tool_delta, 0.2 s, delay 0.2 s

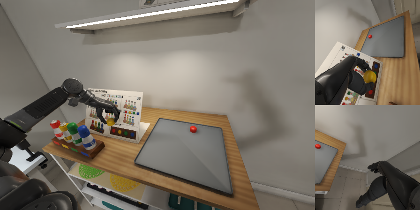R 375 104 113, 0 100 0, 64 0 77, 96, tips 15 -12 123, 21 106 124, 4 106 125, -13 107 122, -28 104 102. L -270 340 476, 0 100 -1, -93 0 -36, 33, tips 15 -23 124, 24 -70 125, 6 -71 125, -10 -42 56, -22 -42 51. Base. Camera 512, -3 49 87, 100 7 0

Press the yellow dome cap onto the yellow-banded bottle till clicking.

R500500500t500500500 L436582473499500470485t503468489i498517495m500516494r500500500l501501501 B500500500
